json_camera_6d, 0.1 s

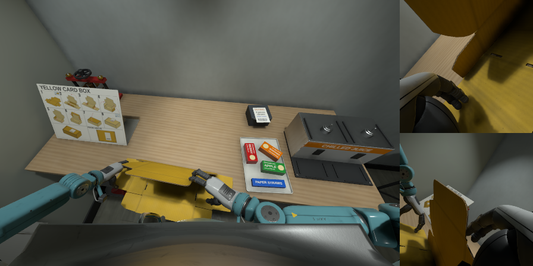R 3 194 513, -51 28 81, -55 -83 -5, 84, tips 15 -3 124, 21 97 125, 4 96 125. L -367 211 715, 1 56 83, -37 77 -52, 83, tips 15 2 124, 21 -96 125, 4 -96 125. Base. Head 0 54. Camera 1480, 0 -58 -81
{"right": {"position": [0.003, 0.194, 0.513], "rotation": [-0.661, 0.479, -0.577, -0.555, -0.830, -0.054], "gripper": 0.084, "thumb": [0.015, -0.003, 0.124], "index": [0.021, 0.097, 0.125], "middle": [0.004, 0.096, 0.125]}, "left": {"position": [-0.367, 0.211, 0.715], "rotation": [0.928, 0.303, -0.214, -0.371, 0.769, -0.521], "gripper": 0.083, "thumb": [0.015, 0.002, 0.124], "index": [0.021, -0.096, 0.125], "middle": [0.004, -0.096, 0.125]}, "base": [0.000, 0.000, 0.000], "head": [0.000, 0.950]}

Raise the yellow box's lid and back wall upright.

{"right": {"position": [0.005, 0.240, 0.530], "rotation": [-0.538, 0.663, -0.521, -0.714, -0.687, -0.137], "gripper": 0.084, "thumb": [0.014, -0.003, 0.124], "index": [0.021, 0.095, 0.126], "middle": [0.004, 0.096, 0.125]}, "left": {"position": [-0.366, 0.226, 0.721], "rotation": [0.928, 0.298, -0.224, -0.373, 0.738, -0.562], "gripper": 0.068, "thumb": [0.016, -0.006, 0.125], "index": [0.021, -0.096, 0.125], "middle": [0.004, -0.086, 0.127]}, "base": [0.000, 0.000, 0.000], "head": [0.000, 0.950]}
